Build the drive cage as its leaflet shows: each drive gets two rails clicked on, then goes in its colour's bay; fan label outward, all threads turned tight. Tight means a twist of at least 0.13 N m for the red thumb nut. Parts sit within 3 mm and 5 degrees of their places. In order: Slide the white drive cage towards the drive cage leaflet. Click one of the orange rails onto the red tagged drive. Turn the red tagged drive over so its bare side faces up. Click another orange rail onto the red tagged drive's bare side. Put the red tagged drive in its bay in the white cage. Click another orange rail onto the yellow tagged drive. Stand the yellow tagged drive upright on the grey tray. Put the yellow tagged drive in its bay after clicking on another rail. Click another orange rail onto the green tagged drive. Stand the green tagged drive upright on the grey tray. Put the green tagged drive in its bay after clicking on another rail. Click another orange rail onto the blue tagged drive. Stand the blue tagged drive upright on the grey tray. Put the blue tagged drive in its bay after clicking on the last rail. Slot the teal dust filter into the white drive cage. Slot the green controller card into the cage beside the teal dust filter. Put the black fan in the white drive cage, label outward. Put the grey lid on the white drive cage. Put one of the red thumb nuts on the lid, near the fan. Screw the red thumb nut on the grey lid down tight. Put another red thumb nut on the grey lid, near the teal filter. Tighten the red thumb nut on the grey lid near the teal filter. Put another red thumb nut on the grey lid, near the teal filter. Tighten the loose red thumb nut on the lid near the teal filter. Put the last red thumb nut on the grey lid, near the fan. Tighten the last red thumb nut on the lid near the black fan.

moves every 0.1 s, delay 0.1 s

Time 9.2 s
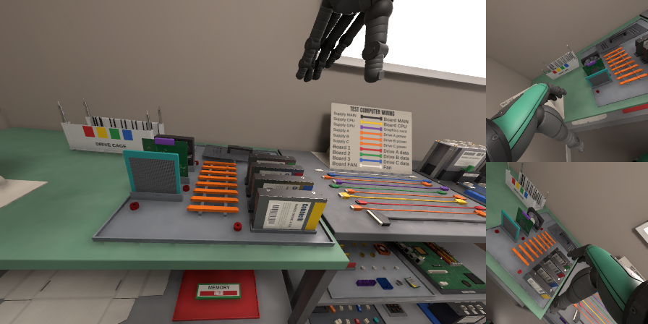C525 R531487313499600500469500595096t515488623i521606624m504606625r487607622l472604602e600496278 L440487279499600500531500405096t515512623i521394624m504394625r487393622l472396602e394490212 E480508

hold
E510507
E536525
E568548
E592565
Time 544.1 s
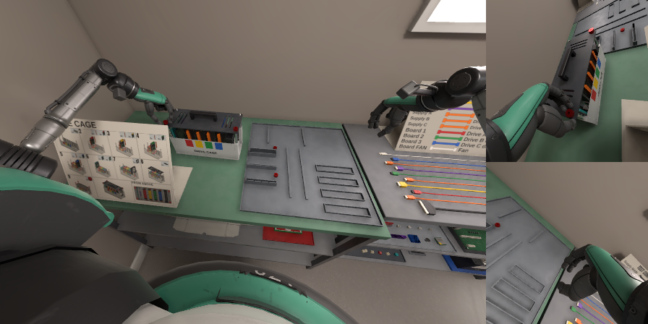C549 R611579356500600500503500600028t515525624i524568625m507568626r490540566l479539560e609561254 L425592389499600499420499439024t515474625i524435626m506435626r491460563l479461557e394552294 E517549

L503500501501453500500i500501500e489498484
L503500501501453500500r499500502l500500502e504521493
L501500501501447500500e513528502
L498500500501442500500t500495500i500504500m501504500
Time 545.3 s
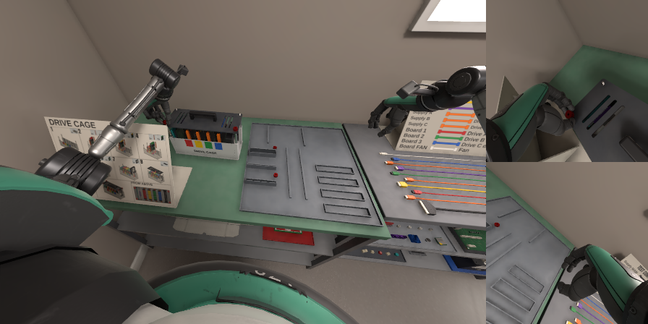C549 R611579356500600500503500600028t515525624i524568625m507568625r490540566l479539560e609561254 L425592389500600501592500460012t514470625i524444626m507442627r490460566l478461559e412565302 E517549

L501500499499558500500t501490497i498503498m499507498r500500498l501500499e455484467
L502499499499559500500t501485495i498505497m499509497r500500497l501500497
L502499499499558500500i498507497
L502499500499557499500t499487496r500500497l501500497
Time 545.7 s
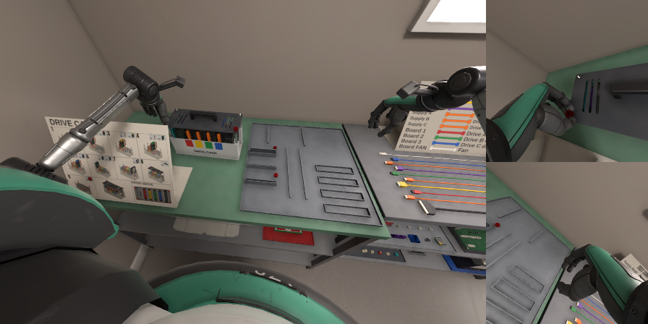C549 R611579356500600500503500600028t515525624i524568625m507568625r490540566l479539560e609561254 L425593389499600499536500407010t516467624i524444626m506443626r490460565l479461558e395559291 E517549

L501499500500554499500m500509496r500500497l501499497e488483493
L500499500500550499500
L499499500500549499500i499506498r500500497l500500498
L499499500499550499500t499486496l500500498
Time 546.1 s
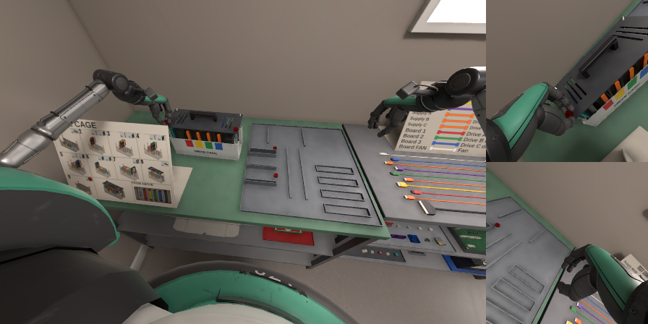C549 R611579356500600500503500600028t515525624i524568625m507568625r490540566l479539560e609561254 L425593388499600499466499406009t515468624i524445625m506443626r490460561l479460555e390553288 E517549

L498500500499551499500m500508497r500499497l500500498
L498501500499553500500
L499500500500549500500
L500500500500530500500t498487496r500499498l500499499
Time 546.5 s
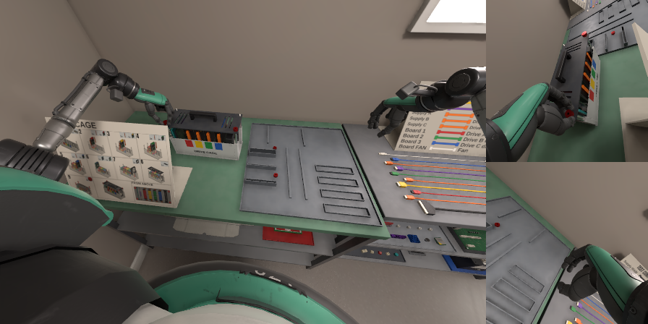C549 R611579356500600500503500600028t515525624i524568625m507568625r490540566l479539560e609561254 L425593389500600500406500465009t515467624i524444626m506443626r490459558l479460552e401554301 E517549

hold
hold
L499500500500500500500t497487496r499499499l500499499
L500500500
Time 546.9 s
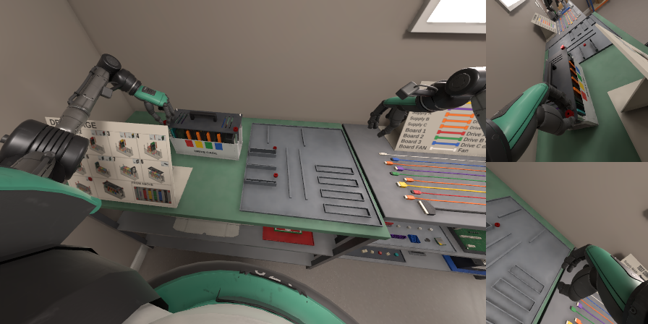C549 R611579356500600500503500600028t515525624i524568625m507568625r490540566l479539560e609561254 L426593388501600501400501491009t515468624i524444626m506443626r490459556l478459552e408551308 E517549

hold
hold
hold
L500500501499499501500t498492498i499504499m500504498
L500500501498498501500t500499500i500501500m500501500
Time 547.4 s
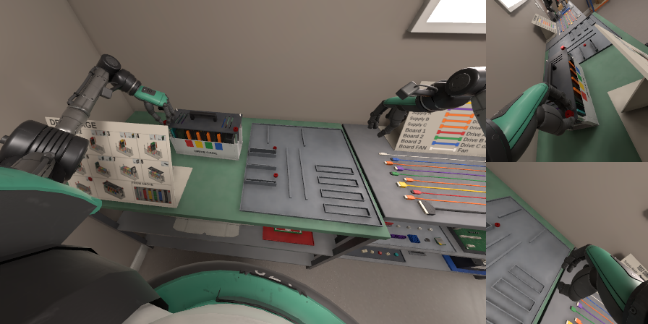C549 R611579356500600500503500600028t515525624i524568625m507568625r490540566l479539560e609561254 L426593388501600501400501491009t515468625i524444626m506443626r490458556l478458551e408551308 E517549

Lt500501500i500499500m500499500
L499501500499496501500t500501500i500498500m500498500
L499500501500478501500t500502500i500498500m500498500
L499498501500459501500t500502500i500497500m500497500
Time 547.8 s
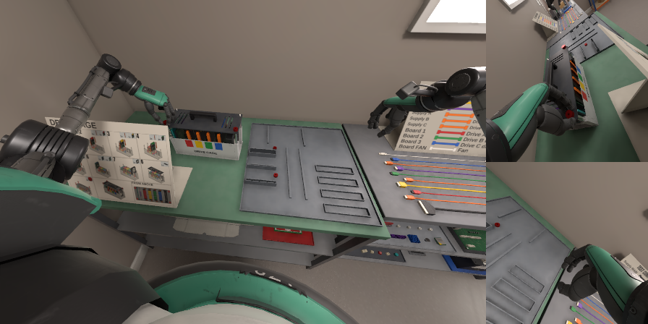C549 R611579356500600500503500600028t515525624i524568625m507568625r490540566l479539560e609561254 L426593389500600500401500488013t515470625i525443626m506442626r490458556l478458551e407552307 E517549

L500497499500450500500t500506499i500490499m500490499r500502502l500501501
L501498499501448499500t500504500i500490499m500492499r500502506l501502506
L503499499501448499500t500501499i499494499m500495499r500501505l500501504e478500471
L504500500501448500500t500499500i499499500r500500504l500501503e497518482
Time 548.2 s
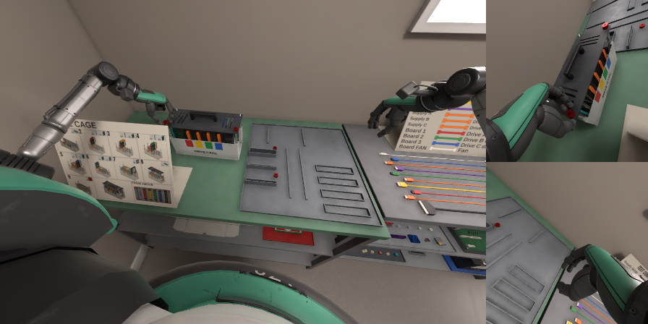C549 R611579356500600500503500600028t515525624i524568625m507568626r490540566l479539560e609561254 L425592389499600499424499435023t515473625i525437625m506435626r490459557l478459551e394555292 E517549

L502500501501446500500t500498500m500501500r500500502l500500502e510528492
L499500501501443500500r500500502
L498500501501441501500t500495500i500503500m500504500r500500504l501501504
L498499501501440501500t500495500i500505500m500505500
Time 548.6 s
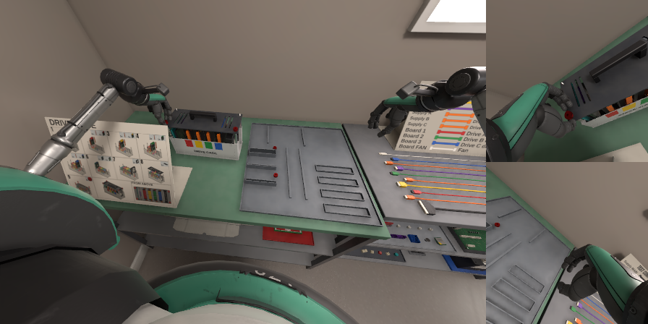C549 R611579356500600500503500600028t515525624i524568625m507568625r490540566l479539560e609561254 L426592389501600499506499400025t515473625i524433625m506433625r490460562l478460557e395563287 E517549

L499500500500440501500t500495500m500505500
L499501500500440501500t500495500i500505500m500505500
L500501500500449501500t500500499i500505500m500505500
L501500500499473501500t501500500i500505500m500505500
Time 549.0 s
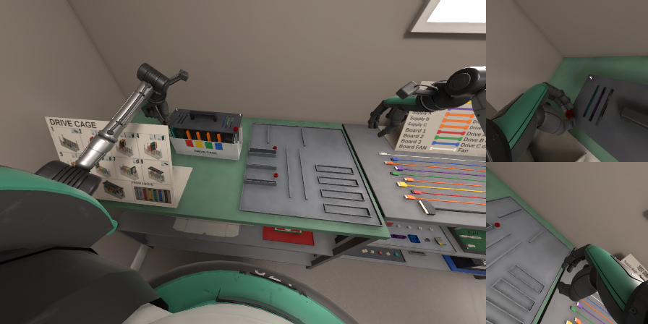C549 R611579356500600500503500600028t515525624i524568625m507568625r490540566l479539560e609561254 L425593389501600501581499442016t514469625i524438625m506439625r490460566l479461560e410569299 E517549

L500500500499501501500i500505500m500501500
L500500499499531501500i500505500
L501500499499551501500i500505500m500500499
L501499499499558501500i500504500e457489468
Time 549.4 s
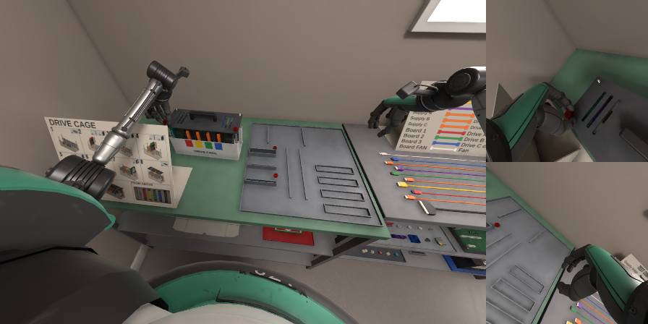C549 R611579356500600500503500600028t515525624i524568625m507568625r490540566l479539560e609561254 L425593389501600500588500452013t515470625i524444625m507440626r490460566l479461560e411569299 E517549

L502499499499559500500t500493498i499502498m500504498
L502499499499560499500t500488497i498504498m499507498r500500498l501499498
L501499499499559499500t500485496i498506497m499508497r500500497
L500499500500555499500t500487496l501500497
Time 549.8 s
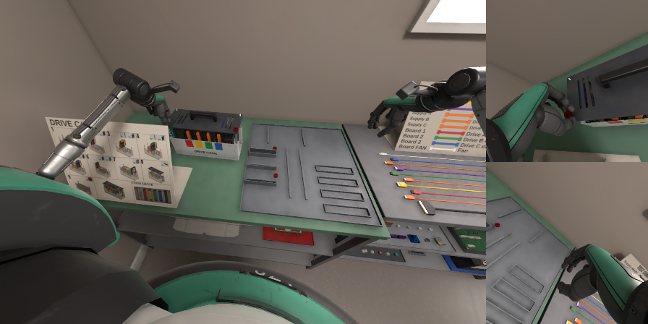C549 R611579356500600500503500600028t515525624i524568625m507568625r490540566l479539560e609561254 L426593389499600499510499401010t516468624i524446625m506441625r490460565l479461559e396563288 E517549

L498499500500552499500m500508497r500500497l501500497
L498499501500552499500r500500497
L498499501500553499500t499489497i499503499m500506498l500500498
L498500501500553499500t499495499i500502500m500502499r500500501l500500501
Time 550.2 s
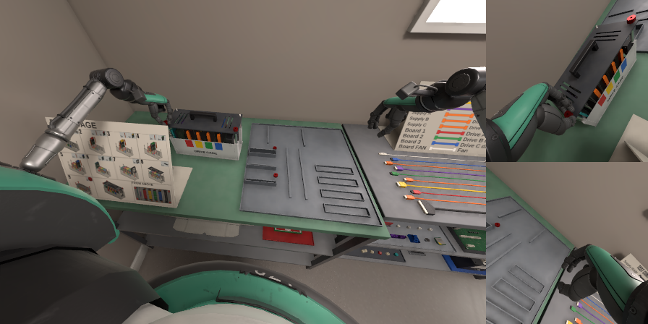C548 R611579356500600500503500600028t515525624i524568625m507568625r490540566l479539560e609561254 L426593388499600499435499424008t518467624i524447625m506442625r490460562l479461556e395559291 E517549

L498501502500553499500t499500500i500501500m500499500
L499500501500541499500t498501500i500500499m500498500
L500500500499520500500t498502500i499500499m500497500
L499500501499493501500t498502500i499499499m500497500
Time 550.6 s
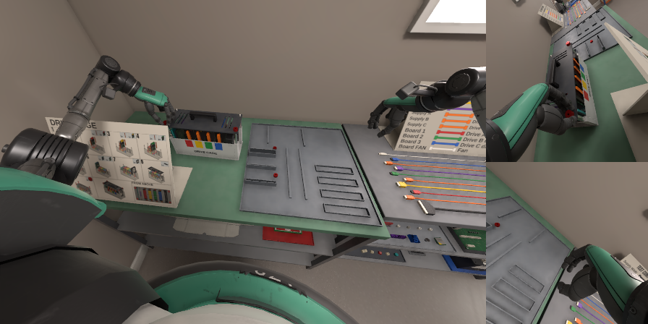C548 R611579356500600500503500600028t515525624i524568625m507568625r490540566l479539560e609561254 L425593389500600500402500481011t519468625i525444626m506441625r490460562l479461556e408553307 E517549

L499498501500467501500t498504500i500496500m500495500
L500497500501452500500t498506499i500490499m500495500r500500502l500500502
L501497500501446499500t498504499i500490499m500496500
L503499500501445499500t499500500i499493500r500500502e482516466
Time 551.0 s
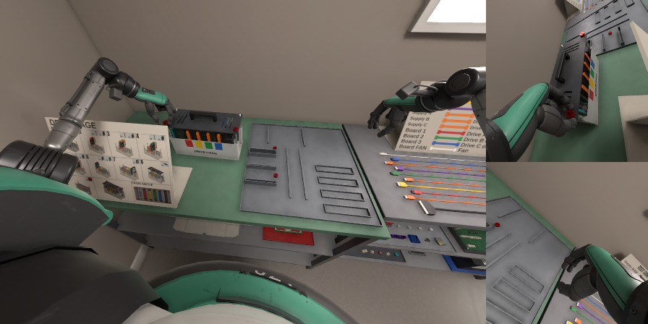C549 R611579356500600500503500600028t515525624i524568625m507568625r490540566l479539560e609561254 L425593389499600500409499459018t517472625i524441625m506437625r490460563l479461557e400558298 E517549

L503499500501445500500t499498500i499498501r500500502l500500501e496521477
L501500500501443500500i500501501l500500501
L500500501501442500500
L499500501501441500500t500496500i500503500m500504500
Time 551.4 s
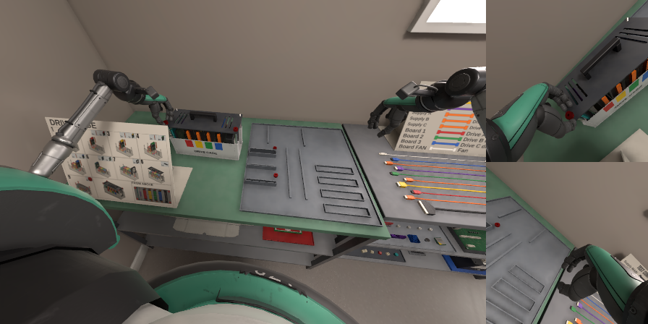C549 R611579356500600500503500600028t515525624i524568625m507568625r490540566l479539560e609561254 L425592389500600499480499402025t515473624i523433626m506434625r490460566l478461559e396564287 E517549

L499500501501440500500t500495500i500506500m500505500
L499500500500440501500i500506500m500505500
L499501500500440501500t500496500i500506500m500506500
L500501500500446501500t500501500i500506500m500505500
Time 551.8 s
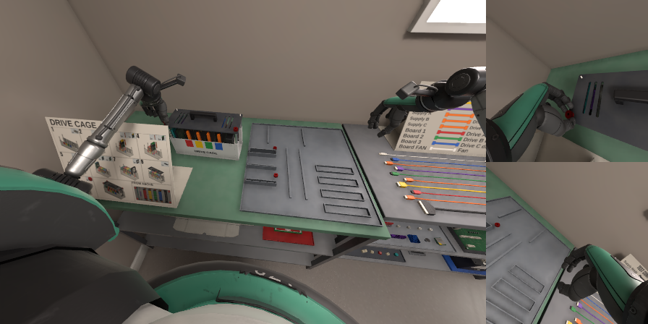C549 R611579356500600500503500600028t515525624i524568625m507568625r490540566l479539560e609561254 L425593389501600500563499422016t515469624i524438626m506438626r490460566l478461559e407570294 E517549

L501500500499468501500i500506500m500506500
L501500500499495501500i500506500m500500499
L500501499499525501500i500507500
L501500499498547501500t501494499i499503499m500505498
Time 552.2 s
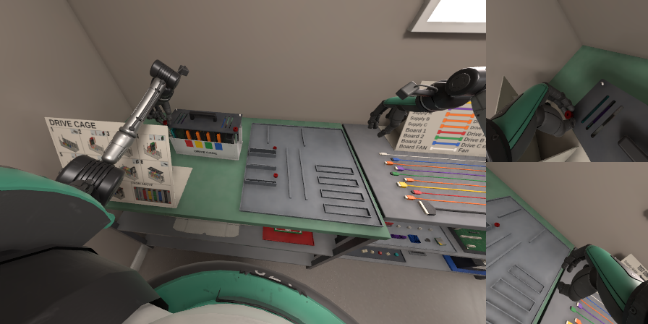C549 R611579356500600500503500600028t515525624i524568625m507568625r490540566l479539560e609561254 L425593389500600501592500460013t515470624i524445626m506441627r490460566l478461559e417570302 E517549

L502499499499557500500t501489498i498503498m500507498r500500497l501500498
L502500499499560500500t501486496i498505496m500508497
L502499499499560500500t500487496r500500497l501500497
L501499499499559499500t499488496i499507497m500508496r500500497
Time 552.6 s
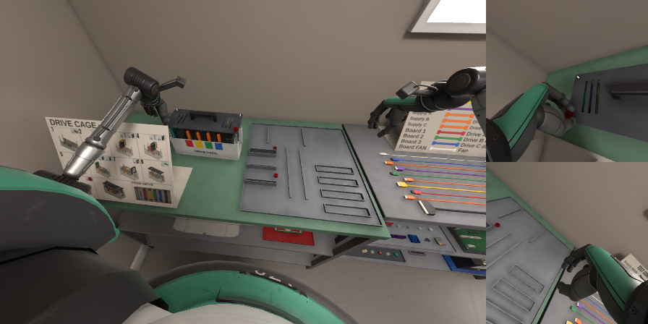C549 R611579356500600500503500600028t515525624i524568625m507568625r490540566l479539560e609561254 L425593389499600499536500407009t516468624i523445626m506442626r490460564l479461558e402569291 E517549

L500499500500558499500i499505498l501500498
L499499500500557499500r500500497l500500498
L498499500500556499500
L498499501499556499500i499503499r500499497l500500498
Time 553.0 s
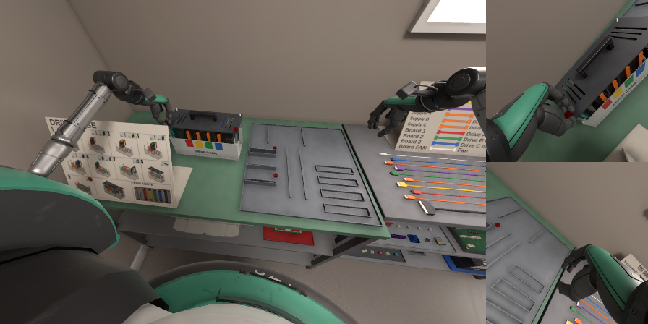C549 R611579356500600500503500600028t515525624i524568625m507568625r490540566l479539560e609561254 L426593389499600499452499412009t516468624i524447624m507443625r490460561l479461555e396563289 E517549

L498499501499555499500
L498500501500553499500t497488496r500499497l500499498
L499500501500539499500
L500499501499518500500
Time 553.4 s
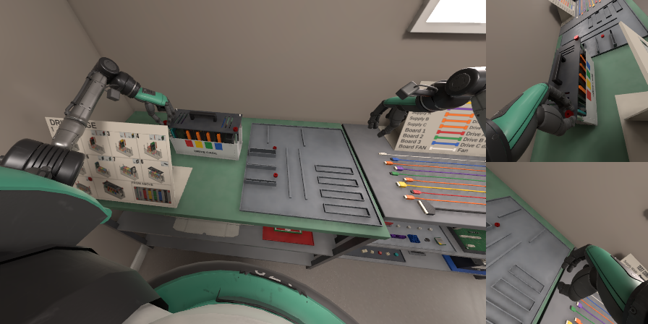C548 R611579356500600500503500600028t515525624i524568625m507568625r490540566l479539560e609561254 L425593389499600500406499466009t518468624i524445625m507443625r490459558l479461553e406556305 E517549

Lt495489497i498506498r500499499l500499499
hold
L500500500
Lm499507497r499499499l500499499
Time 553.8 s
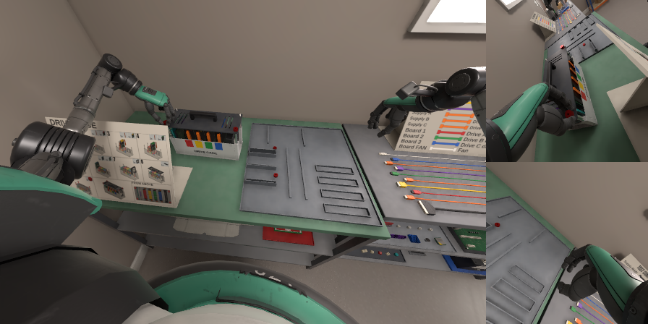C549 R611579356500600500503500600028t515525624i524568625m507568625r490540566l479539560e609561254 L426593389500600500400500491009t517468624i524445625m507443625r490458556l478459552e410553309 E517549

hold
hold
hold
L499500501500499500500t498493498i499503499m500504498
L499499502500498500500t500499500i500501500m500501500
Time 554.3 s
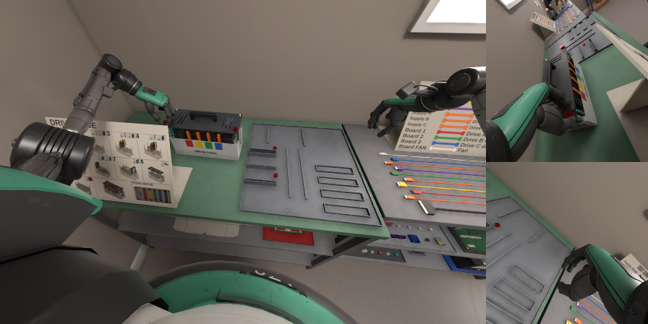C548 R611579356500600500503500600028t515525624i524568625m507568625r490540566l479539560e609561254 L426593388499600500400499491009t517468624i524445625m506443625r490458556l478458551e410553309 E517549

Lt500501500i500499500m500499500
L500500501500497500500t500502500i500499500m500499500
L500500501500479500500t499502499i499498499m500498499
L500498501500459500500t500503500m500497500
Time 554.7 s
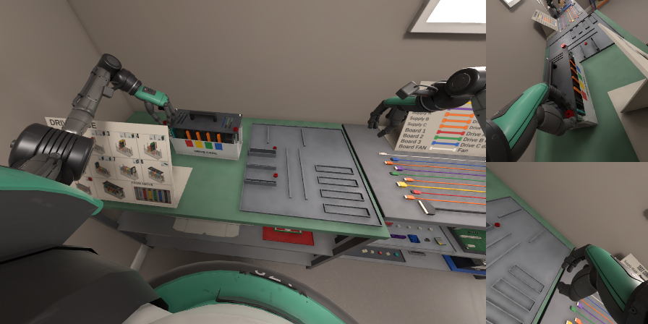C549 R611579356500600500503500600028t515525624i524568625m507568625r490540566l479539560e609561254 L425593389499600500401499488013t517470625i525443626m506441626r490458556l478458551e409554308 E517549

L500497500501448500500t499506500i500490499m500493500r500501502l500501501
L501498499501445499500t499504500i500490499r500502506l501502505
L503499499501445499500t499501500i500492500r500501505l501502504e487516471
L503499501501445500500t499498500i500498501r500501503l501502504
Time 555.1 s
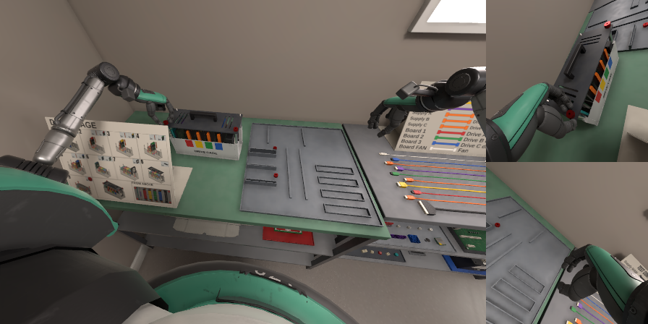C549 R611579356500600500503500600028t515525624i524568625m507568625r490540566l479539560e609561254 L425593389499600499426499433022t516474624i524437625m506437625r490458557l478459551e397561292 E517549

L501500501501443500500i500501501r500500502l500501504e505515493
L500500501501442500500i500499500r500501505
L499500501501440500500t500495500i500505500m500505500r500500505l501500503
L499499501501440501500i500505500l501500502
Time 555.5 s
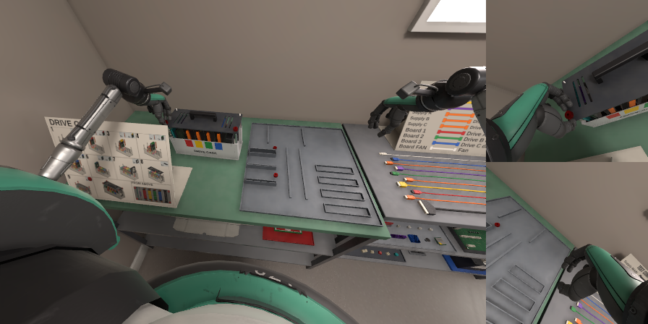C549 R611579356500600500503500600028t515525624i524568625m507568625r490540566l479539560e609561254 L425592389500600499512499401025t515473624i524433625m506434625r490460563l478461558e398567288 E517549

L499501500500440501500t500495500m500505500
L499502500499440500500t500495500i500506500m500505500
L501501500499456501500t500501500i500506500m500505500
L501500500499481502500i500506500m500505500
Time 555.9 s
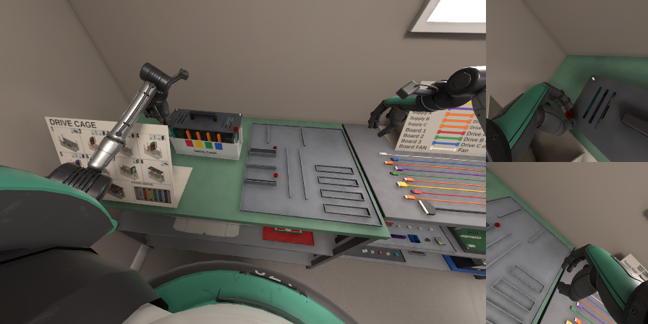C549 R611579356500600500503500600028t515525624i524568625m507568625r490540566l479539560e609561254 L425593389501600501585499448016t515470625i524438626m506440625r490460566l479461560e415571300 E517549

L500500499499511501500t500501499i500506499m500501499
L501500499498538500500i500506500m500500499
L502500499499554500500i500505500e459496470
L502499499499559500500t500496499i499501499m500503499
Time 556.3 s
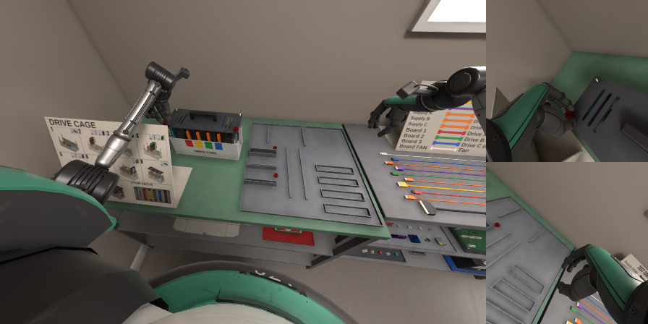C549 R611579356500600500503500600028t515525624i524568625m507568625r490540566l479539560e609561254 L425593389500600500580500439013t515470624i524445626m506441625r490460566l479461560e413571298 E517549

L502499499499559500500t501491498i498502498m500506498r500500498l500500498
L502500499499559499500t501487497i498505497m500508497r500500497l501500497
L501499500499559499500
L500499500500558499500r500500497l501499497
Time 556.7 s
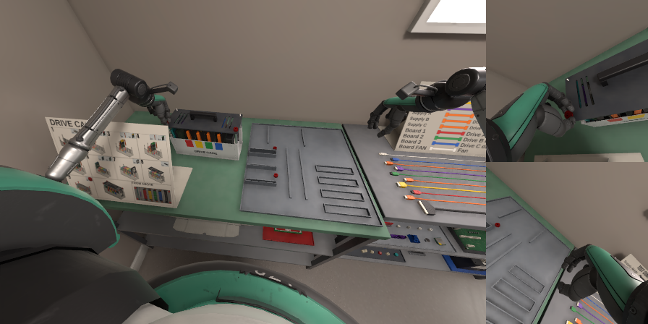C549 R611579356500600500503500600028t515525624i524568625m507568625r490540566l479539560e609561254 L426593389499600499504499400010t516468624i523446625m506442625r490460564l479461558e398566288 E517549

L499499500500556499500r500500497
L498499500500556499500l500500498
L498499501499555499500t499493498i499502499m499503499r500500499
L498500501499554499500t499500500i500501500m500501500r500500501l500500501
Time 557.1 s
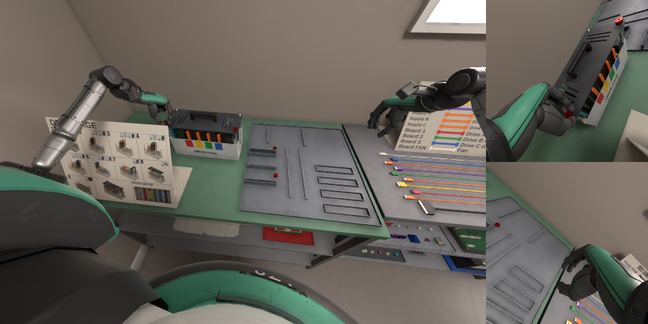C548 R611579356500600500503500600028t515525624i524568625m507568625r490540566l479539560e609561254 L426593389498600499435499424009t517468624i524446625m507442625r490460561l479460555e398561293 E517549

L499500501499548499500t499501500i500500499m500499500r500500502
L499500501499528499500t498502500i500500499m500498500
L500500500500504500500t498502500i499500499m500497500
L500499500500477500500t499503500i499499500m500497500
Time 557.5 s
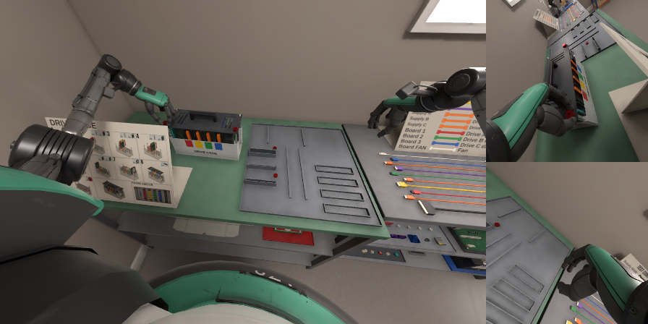C549 R611579356500600500503500600028t515525624i524568625m507568625r490540566l479539560e609561254 L425593389500600500401500489013t517470624i525443625m507442625r490460563l479460556e410553308 E517549

L499497499500457500500t499506500i499492500m500493500r500500501l500500501
L500497499500448500500i500490500r500500502l500500502
L502498500501445499500t499501500i499491500e476515463
L503499501501445499500t499497500i500497500r500500502l500500502e491520472
